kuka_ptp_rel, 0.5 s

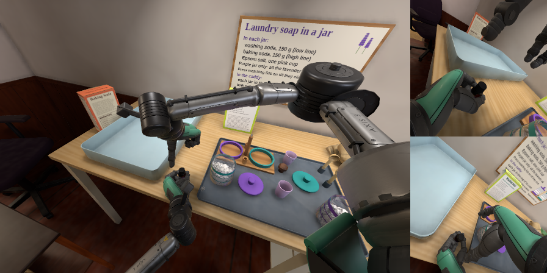R joints 107 36 -99 118 66 -106 125, 461 -117 171, 0 0 -100, 69 -73 1, 96, tips 15 -12 123, 23 105 125, 6 106 125, -10 40 66, -21 39 59. L joints 27 11 -70 100 -45 -67 151, 473 -123 33, 63 -68 -38, -73 -68 1, 0, tips 19 -38 122, 18 -52 122, 6 -46 62, -10 -43 56, -22 -41 51. Torso joints 243. Base. Head -24 33. Camera 136 -36 505, 69 -34 -64, -40 -91 5

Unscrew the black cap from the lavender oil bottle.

R: PTP_REL {A1 -1.18, A2 -2.41, A3 -6.92, A4 -0.56, A5 -2.68, A6 5.06, A7 4.74}
R: GRIP(73.1)
R: SET_thumb({thumb_x 0.0, thumb_y 17.2, thumb_z 1.5})
R: SET_index({index_x 0.4, index_y -14.5, index_z 1.2})
R: SET_middle({middle_x 0.0, middle_y -13.2, middle_z 0.0})
L: PTP_REL {A1 -0.07, A2 -0.03, A3 -0.07, A4 -0.31, A5 -0.12, A6 0.14, A7 0.26}
SET_torso({t1 1.5})
